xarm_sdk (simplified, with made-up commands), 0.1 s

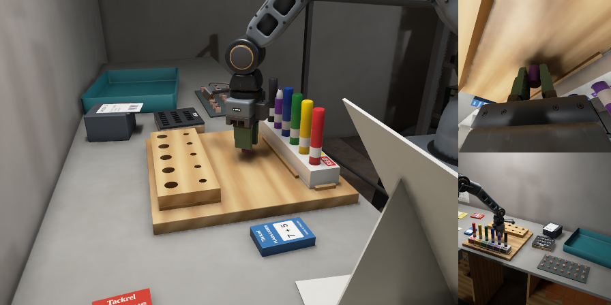R 456 -193 65, 0 0 -100, -57 -82 0, 21. Base. Camera 610 550 386, -14 -90 -42, -99 16 -2
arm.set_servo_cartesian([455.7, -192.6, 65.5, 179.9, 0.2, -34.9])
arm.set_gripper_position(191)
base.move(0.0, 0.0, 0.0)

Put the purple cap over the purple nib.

arm.set_servo_cartesian([455.3, -193.5, 112.4, 179.9, 0.2, -28.9])
arm.set_gripper_position(4)
